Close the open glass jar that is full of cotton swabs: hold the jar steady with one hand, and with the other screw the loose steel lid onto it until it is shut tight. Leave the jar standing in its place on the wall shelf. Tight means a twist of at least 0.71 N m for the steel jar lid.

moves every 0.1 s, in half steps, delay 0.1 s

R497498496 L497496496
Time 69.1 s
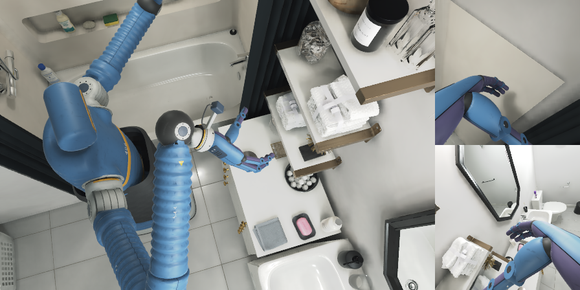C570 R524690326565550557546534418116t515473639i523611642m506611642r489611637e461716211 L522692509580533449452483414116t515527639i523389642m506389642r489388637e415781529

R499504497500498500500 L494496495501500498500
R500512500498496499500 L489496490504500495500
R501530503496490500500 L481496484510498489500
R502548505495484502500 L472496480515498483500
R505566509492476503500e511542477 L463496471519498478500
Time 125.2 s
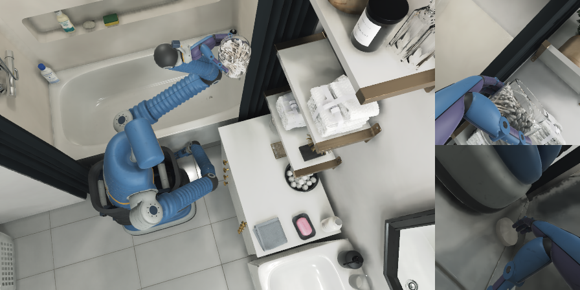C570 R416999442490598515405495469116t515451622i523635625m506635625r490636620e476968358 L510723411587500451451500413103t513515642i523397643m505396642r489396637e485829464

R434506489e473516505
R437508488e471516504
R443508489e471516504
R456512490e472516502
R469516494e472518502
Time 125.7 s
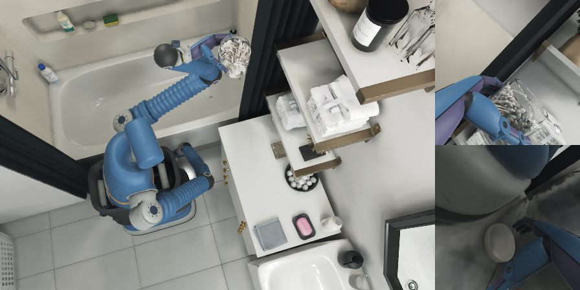C570 R401999439490598515405495469116t515451622i523635625m506635625r490636620e472970359 L510723411587500451451500413103t513515642i523397643m505396642r489396637e485829464

R481518498e474516503
R492518498e478510505
R501516498e480508506
R503514499e480508504
R506512501
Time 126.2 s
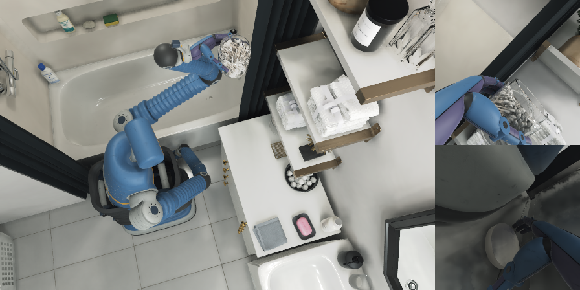C570 R398999439490598515405495469116t515451622i523635625m506635625r490636620e466973361 L510723411587500451451500413103t513515642i523397643m505396642r489396637e485829464

R515504505
R526498506e494512488
R532496507e494516480
R532498507e491520478
R533496509e489518481
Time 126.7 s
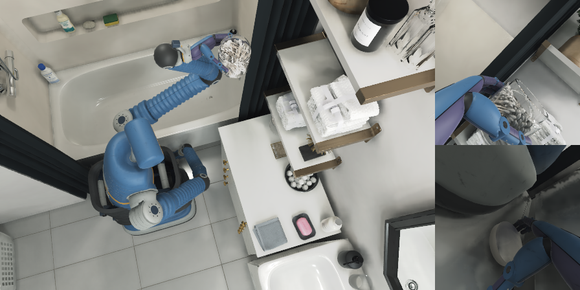C570 R405999440490598515405495469116t515451622i523635625m506635625r490636620e464976357 L510723411587500451451500413103t513515642i523397643m505396642r489396637e485829464

R536496508e489518481
R539496507e488516483
R534498507e486516487
R531496508e485514489
R526494506e488514488
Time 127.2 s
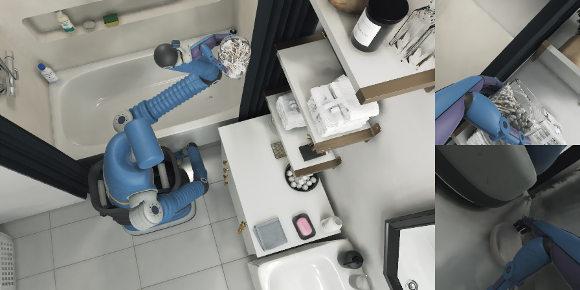C570 R413999442490598515405495469116t515451622i523635625m506635624r490636620e463979353 L510723411587500451451500413103t513515642i523397643m505396642r489396637e485829464

R510490498502500496500e494510484
R491486491503498495500e500510478
R477480487504498495500e501514470
R472480484504498495500e497518465
R477484487e493516472
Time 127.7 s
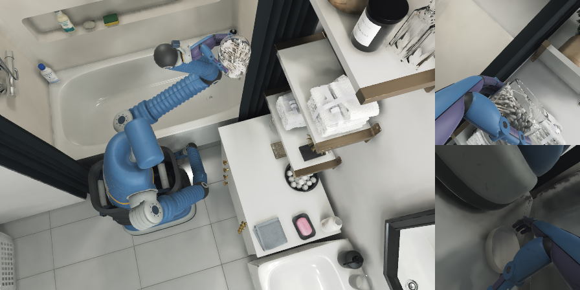C570 R412999440493598517405499468116t515451622i523635625m506635625r490636620e463983345 L510723411587500451451500413103t513515642i523397643m505396642r489396637e485830464

R483488494501498498500e490512484
R493494497501498498500
hold
hold
hold
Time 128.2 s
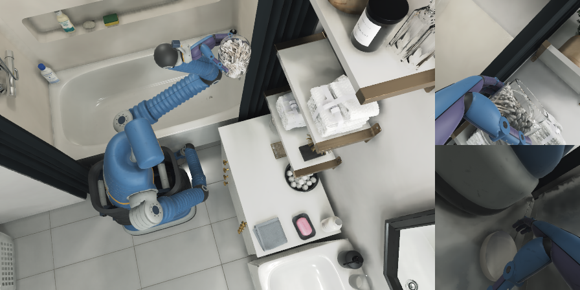C570 R410999439494598518406500466116t515451622i523635625m506635625r490636620e462985343 L510723411587500451451500413103t513515642i523397643m505396642r489396637e485830464

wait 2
Rt500500501i500498502m500500501
Rt500505506i500491507m500495505r500498502
Rt500512511i500484512m500489510r500491508
Rt500518513i500482513m500485512r500488511
Rt499515510i500485510m500483512r500485511
Rt500510506i500491505m500487508
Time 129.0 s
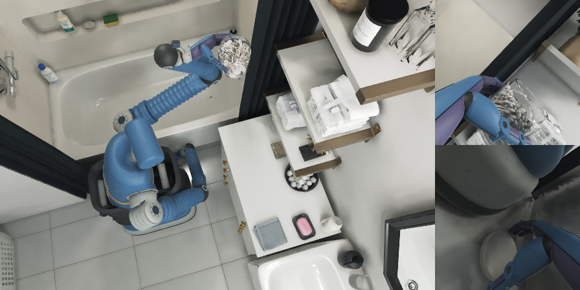C570 R410999439494598518406500466116t515466635i523617639m506622637r490626630e462985343 L510723411587500451451500413103t513515642i523397643m505396642r489396637e485830464

Rr500489506
Rm500497501
hold
R497496501
R496498500498500499500e482508500
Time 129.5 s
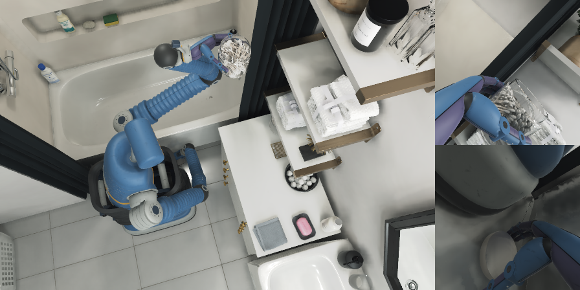C570 R410999439494598518406500466116t515473639i523611642m506611642r490612637e462985343 L510723411587500451451500413103t513515642i523397643m505396642r489396637e485830464

R493498501496500498500e475512501
R493498501495500497500e474510503
R495498502
hold
hold
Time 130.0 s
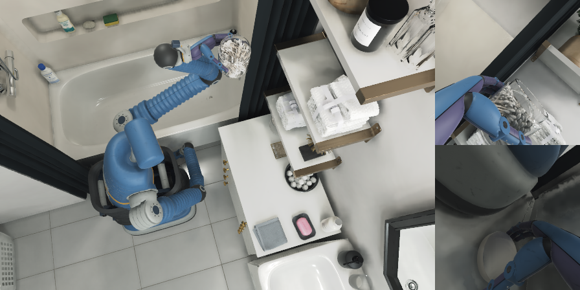C570 R409999440495599515406500466116t515473639i523611642m506611642r490612637e458986344 L510723411587500451451500413103t513515642i523397643m505396642r489396637e485830464

Rt500509503i500497500m500497500r500497500
Rt500512503i500494500m500494500r500494500
Rt499513503i500491500m500491500r500491500
Rt499509502i500490500m500490500r500490500
Rt500509500i500490500m500490500r500489500
Rt500502502i500499501m500501500r500495500
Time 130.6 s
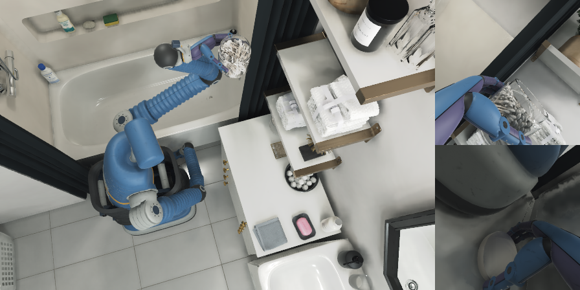C570 R409999440495599515406500466102t515486642i523603642m506602642r490602637e458986344 L510723411587500451451500413103t513515642i523397643m505396642r489396637e485830464

Rt501504501i500498501m500501500
Rt500510502i500495501m500499500r500499500
Rt501513502i500492501m500496500
hold
Rt500511502i499491501m500496500r500498500
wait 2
R504496502e492506498
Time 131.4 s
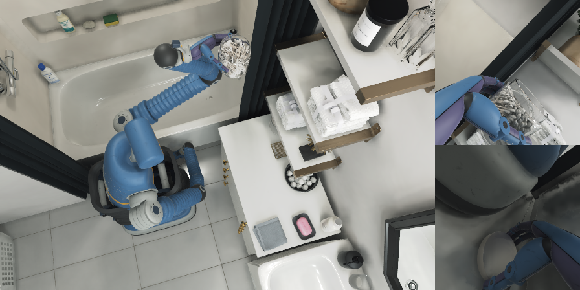C570 R409999440495599515406500466100t515487642i523601642m506601642r490597637e458986344 L510723411587500451451500413103t513515642i523397643m505396642r489396637e485830464

R508494502e489508495
R514494502e489506495
R522492504e491504496
R529492505e487508494
R536492504e488510492
